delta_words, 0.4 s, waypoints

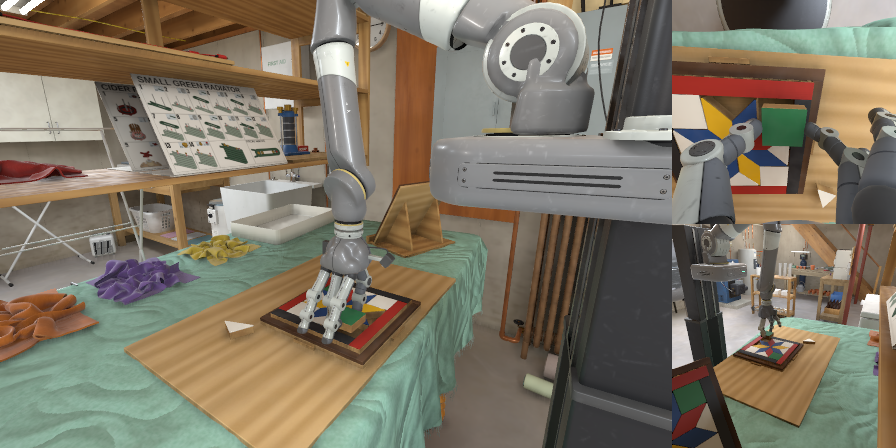R 19 381 671, -2 100 -3, -58 -3 -81, 56, tips 0 -41 176, 30 112 166, 0 38 178, -30 113 166. Base. Camera 1259, 0 26 97, 100 2 0

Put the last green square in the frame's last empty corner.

R right 9 down 8 away 9 tipaway 0 close 15t500502500i500500500m500496499r500500500 B500500500
